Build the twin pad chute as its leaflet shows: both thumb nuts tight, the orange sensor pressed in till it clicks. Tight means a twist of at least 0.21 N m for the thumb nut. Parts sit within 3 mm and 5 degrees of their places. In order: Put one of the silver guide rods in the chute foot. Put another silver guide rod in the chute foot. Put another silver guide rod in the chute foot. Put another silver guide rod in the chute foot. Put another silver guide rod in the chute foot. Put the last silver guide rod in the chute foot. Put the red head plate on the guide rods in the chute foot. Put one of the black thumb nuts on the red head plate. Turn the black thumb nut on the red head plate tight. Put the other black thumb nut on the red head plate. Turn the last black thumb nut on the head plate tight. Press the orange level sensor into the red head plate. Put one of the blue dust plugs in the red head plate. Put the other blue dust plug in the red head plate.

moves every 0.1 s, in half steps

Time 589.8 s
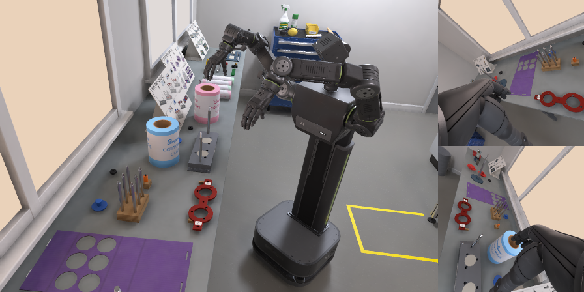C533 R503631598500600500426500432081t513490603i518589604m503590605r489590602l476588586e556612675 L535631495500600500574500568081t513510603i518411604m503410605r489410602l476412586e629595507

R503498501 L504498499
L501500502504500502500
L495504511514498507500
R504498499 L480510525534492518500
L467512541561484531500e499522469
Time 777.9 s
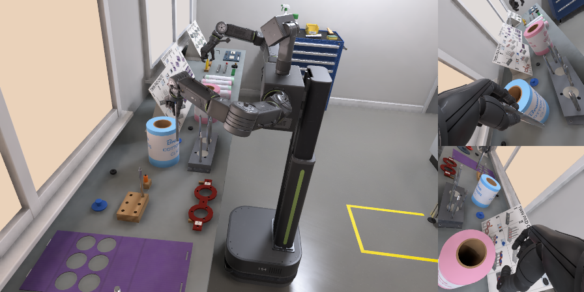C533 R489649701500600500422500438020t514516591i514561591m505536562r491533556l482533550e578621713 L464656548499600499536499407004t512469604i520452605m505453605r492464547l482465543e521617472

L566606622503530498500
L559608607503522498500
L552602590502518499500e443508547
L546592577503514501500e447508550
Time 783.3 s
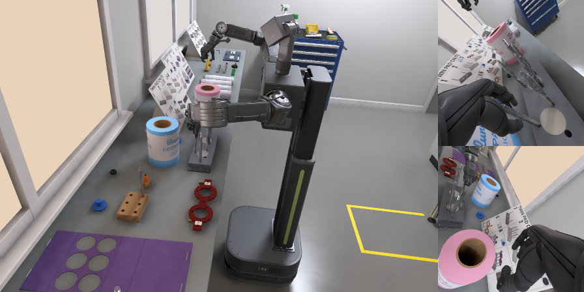C533 R489649701500600500422500438020t514516591i514561591m505536562r491533556l482533550e578621713 L481697579500600500515500401023t513479605i520443606m505443605r492466555l482467550e501624490

L502448499e512474492
L502424496e518466491
L500404493e523462485
L495398484500496500500e529466478
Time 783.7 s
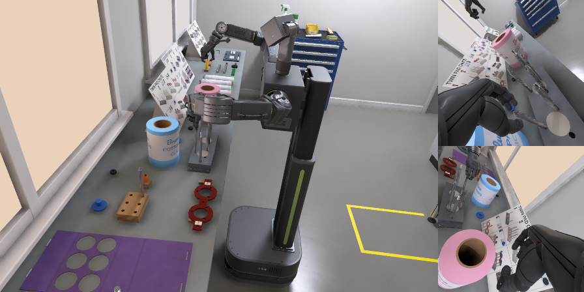C533 R489649701500600500422500438020t514516591i514561591m505536562r491533556l482533550e578621713 L481684579499600500515501401023t513479605i520443606m505443605r492466555l482467550e504619488

L482416462499490498500e534480468
L466442434499482498500e542496455
L447468401499472498500e552514441
L433482377500464500500e561524436
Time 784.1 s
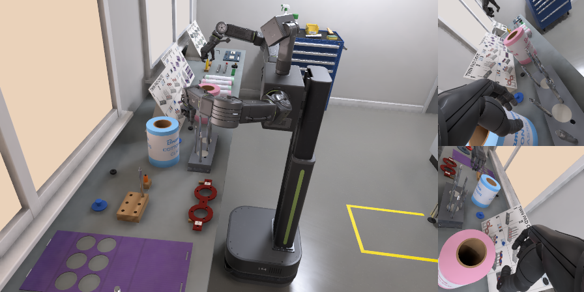C533 R489650701500600500422500438020t514516591i514561591m505536562r491533556l482533550e578621713 L474675567500600500527500404023t513479605i520443606m505443605r492466555l482467550e511617481

L419490352500452500500e569530433
L411494336500444500500e568530440
L408498331500438500500e562530449
L409500333498434501500e550526462
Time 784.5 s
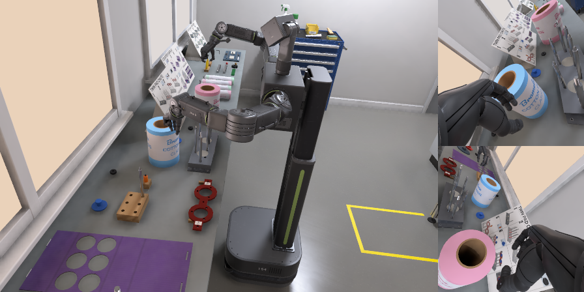C533 R489649701500600500422500438020t514516591i514561591m505536562r491533556l482533550e578621713 L458673540500600501556501417023t513479605i520443606m505443605r492466555l482467550e523622470

L408506331497438499500e532522476
L405510328497444499500e520514487
L410514334497456499500
L419514348497466502500
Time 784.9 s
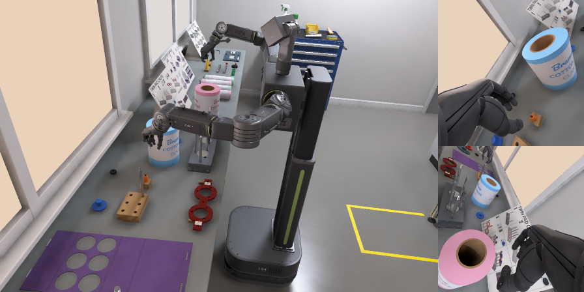C533 R489649701500600500422500438020t514516591i514561591m505536562r491533556l482533550e578621713 L442675512501600501579500438023t513479605i520443606m505443605r492466555l482467550e527625467

L432514372497476502500
L446512397497482502500
L461510427497488502500
L474506453
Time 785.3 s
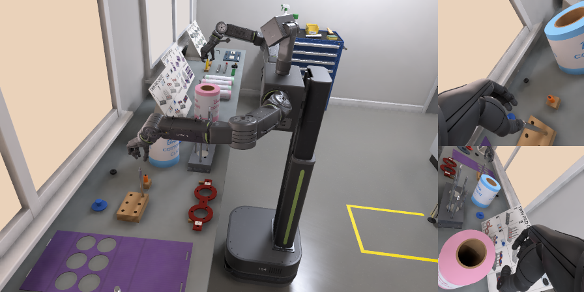C533 R489649701500600500422500438020t514516591i514561591m505536562r491533556l482533550e578621713 L433677496501600501584500447023t513479605i520443606m505443605r492466555l482467550e525627468

L488504474498496501500
hold
hold
hold
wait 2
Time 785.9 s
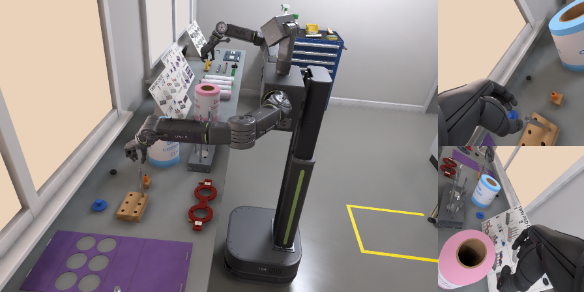C533 R489649701500600500422500438020t514516591i514561591m505536562r491533556l482533550e578621713 L432677494500600500585500448023t513479605i520443606m505443605r492466555l482467550e524628468

hold
L501498502
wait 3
L503506501
L503516501
L503534501e497504502
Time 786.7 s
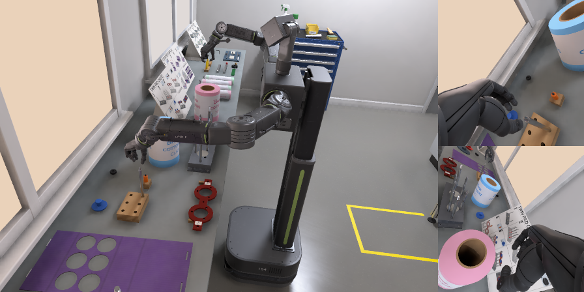C533 R489649701500600500422500438020t514516591i514561591m505536562r491533556l482533550e578621713 L432678494500600500585500448023t513479605i520443606m505443605r492466555l482467550e523628469

L503548498e497506502
L502558499
L502562499
L503564501
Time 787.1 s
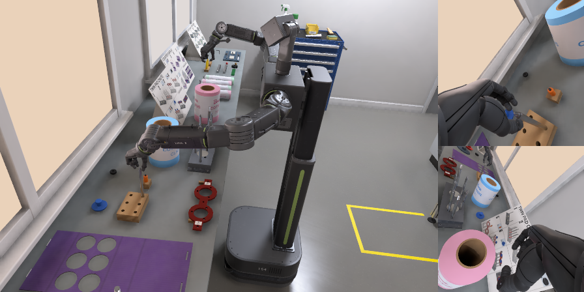C533 R489649701500600500422500438020t514516591i514561591m505536562r491533556l482533550e578621713 L432688494500600500585500448023t513479605i520443606m505443605r492466555l482467550e522630469

L503560501
L503548501
L502534499
L502518499
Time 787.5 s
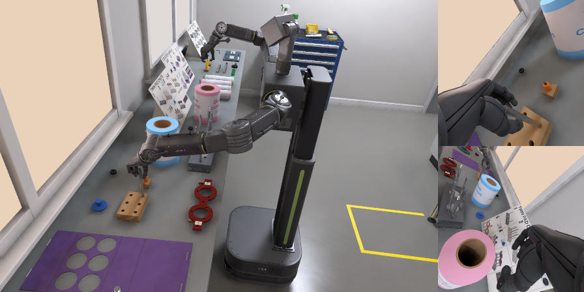C533 R489649701500600500422500438020t514516591i514561591m505536562r491533556l482533550e578621713 L432697494500600500585500447023t513479605i520443606m505443605r492466555l482467550e521633470

hold
hold
Lt500497500i500504500m500503500
Lt500494500i500507500m500506500
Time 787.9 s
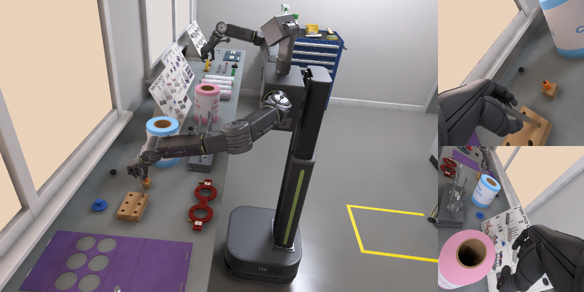C533 R489649701500600500422500438020t514516591i514561591m505536562r491533556l482533550e578621713 L432698494500600500585500448022t513478605i520443606m505443605r492466555l482467550e521633470

hold
Lt500495500i500507500m500506500
Lt500495500i500507500m500506500
Lt500495500i500507500m500506500
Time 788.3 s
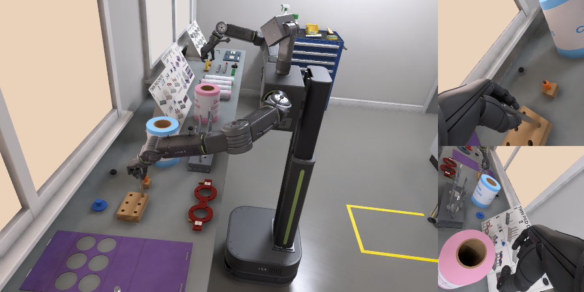C533 R489649701500600500422500438020t514516591i514561591m505536562r491533556l482533550e578621713 L432698494500600500585500448008t513472605i521452606m505451606r492466555l482467550e521633470

Li499507499m500506500
Lt500496499i499504499m500502499
Lt501491497i498504498m500503498r500500499l500500499
Lt502486495i498505498m500504497r500500497l500500498
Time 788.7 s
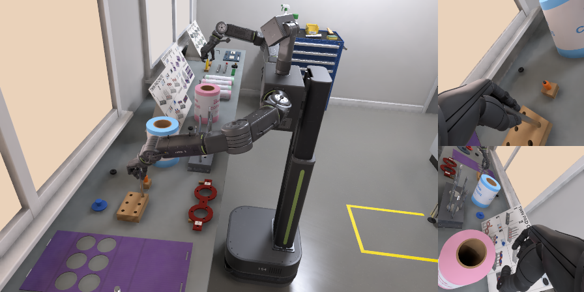C533 R489649701500600500422500438020t514516591i514561591m505536562r491533556l482533550e578621713 L432698494500600500585500448005t512472605i520455606m505453606r492466555l482467550e521633470

Ll501500498
Lt501488496i499506497l501500498
Lt501490496i499507497m499506497r500500498l501499498
Lr500500498l500500498
hold
